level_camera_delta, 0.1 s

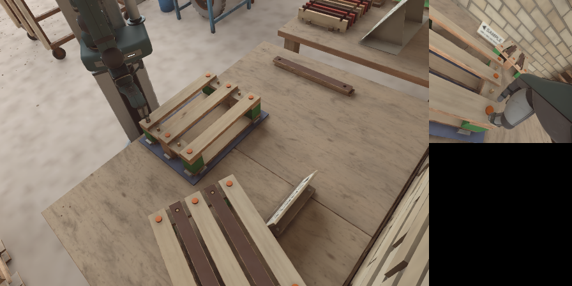R -358 741 763, 0 100 0, 48 0 -88, 17, tips 15 24 124, 15 69 126, 7 44 74. Base. Camera 1738, -9 77 63, 99 12 0

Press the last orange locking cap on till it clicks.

R500500500500500500495t500504500i501495499m500500500 B500500500
